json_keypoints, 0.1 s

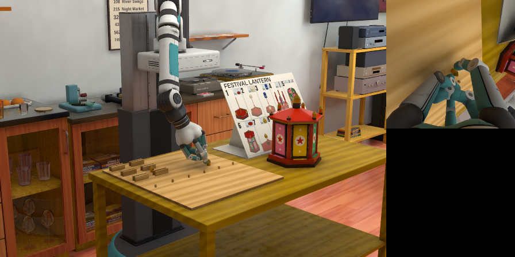R 554 -258 34, 22 43 -88, 94 16 31, 26, tips 0 18 119, 23 -7 146, -14 -16 91, -14 20 147, 0 1 133. Base. Camera 1928 -1527 605, -73 65 -24, 67 75 0
{"arm": {"points": [527.7, -309.2, 139.3, 532.9, -261.7, 26.9, 576.0, -254.5, 41.3], "thumb": [0.0, 18.0, 119.4], "index": [23.0, -7.1, 146.2], "middle": [-14.2, -15.5, 90.7], "ring": [-13.9, 19.7, 146.5], "little": [0.2, 0.7, 133.2]}, "base": [0.0, 0.0, 0.000]}

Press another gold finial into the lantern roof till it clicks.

{"arm": {"points": [555.4, -282.4, 162.3, 537.5, -255.8, 43.9, 586.6, -245.6, 49.5], "thumb": [0.0, 24.7, 109.9], "index": [22.8, -6.7, 146.0], "middle": [-12.1, -17.1, 93.3], "ring": [-13.4, 19.8, 146.3], "little": [3.6, 0.9, 130.9]}, "base": [0.0, -0.1, 0.000]}
